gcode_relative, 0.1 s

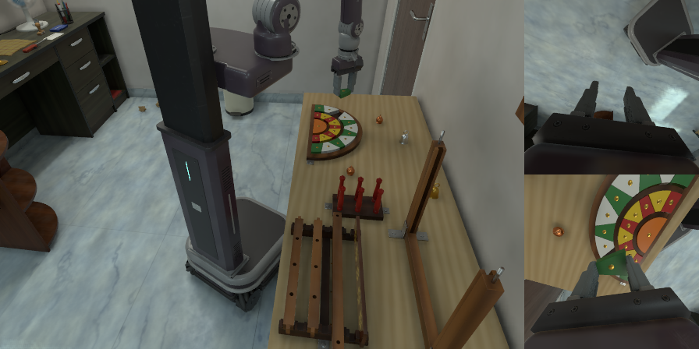R 343 -285 145, 0 0 -100, -87 50 0, 49. L 150 384 152, 0 0 -100, -76 -65 0, 47. Base. Camera -761 -763 745, 60 48 -65, 59 -80 -4

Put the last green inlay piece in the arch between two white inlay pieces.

T1 G91 G1 X6.8 Y6.2 Z-17.0 A-0.1 B0.1 C4.0 S43.2
